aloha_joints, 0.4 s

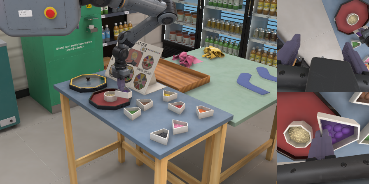R joints 41 70 -90 116 -51 -33 -7, 255 -334 945, 0 1 -100, -76 -65 0, 2. L joints 129 -2 -109 116 -55 26 -151, 314 -63 1288, 0 0 -100, 0 -100 0, 94. Torso joints 655. Base. Camera -1350 -278 1674, 90 -9 -42, -10 -100 0
[2.246, -0.037, -1.905, 2.018, -0.952, 0.459, -2.627, 1.00, 0.714, 1.215, -1.577, 2.018, -0.885, -0.573, -0.122, 0.03, 0.655, 0.000, 0.000, 0.000]

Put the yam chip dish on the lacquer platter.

[2.247, -0.035, -1.903, 2.018, -0.953, 0.462, -2.627, 1.00, 0.811, 0.981, -1.450, 1.749, -1.096, -0.482, 0.551, 0.00, 0.653, 0.000, 0.000, 0.000]
